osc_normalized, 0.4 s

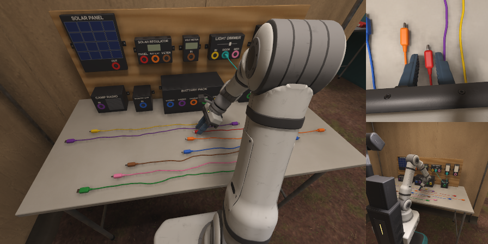R 482 -5 27, 0 50 -87, 100 -1 0, 25. Base. Head -8 44. Camera 5 138 550, 71 -10 -70, -14 -99 0

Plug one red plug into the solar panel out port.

[-0.001, 0.012, -0.073, 0.000, 0.000, 0.000, 0.55, 0.000, 0.000, 0.000, 0.000, 0.000]
